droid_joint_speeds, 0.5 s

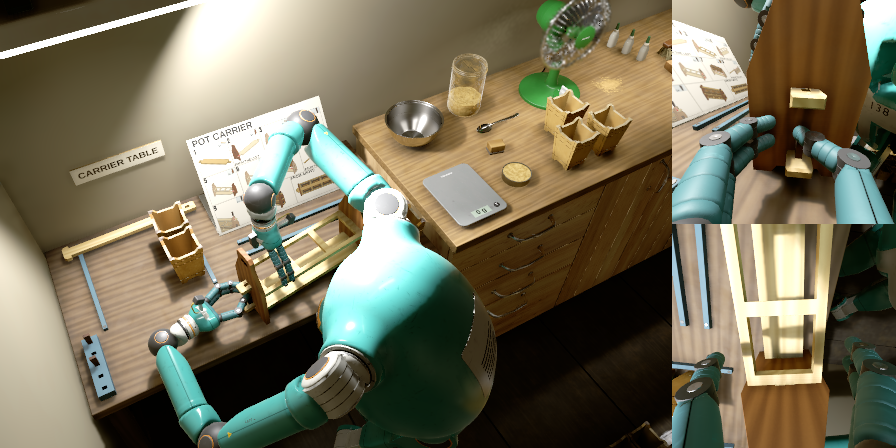R joints 120 63 -65 129 112 -94 -50, 349 -101 156, -2 -1 -100, -82 58 1, 126, tips 0 -76 145, 12 74 147, -12 74 147. L joints 67 36 -38 83 137 -78 7, 420 -37 75, -53 -85 -4, -85 53 -1, 19, tips 0 19 146, 12 -17 146, -12 -17 147. Torso joints 390. Base. Camera -124 805 1443, 20 -63 -75, -96 -28 -2

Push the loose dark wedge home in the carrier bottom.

[0.00, 0.00, 0.00, 0.00, 0.00, 0.00, 0.00, 0.00, 0.000, 0.000, 0.000, 0.000, 0.000, 0.000, 0.000, 0.000, 0.000, 0.02, 0.04, 0.00, 0.00, 0.04, -0.01, 0.00, 0.83, 0.000, 0.004, 0.000, 0.000, -0.004, 0.000, 0.000, -0.004, 0.000, -0.001, 0.000, 0.000, 0.000]
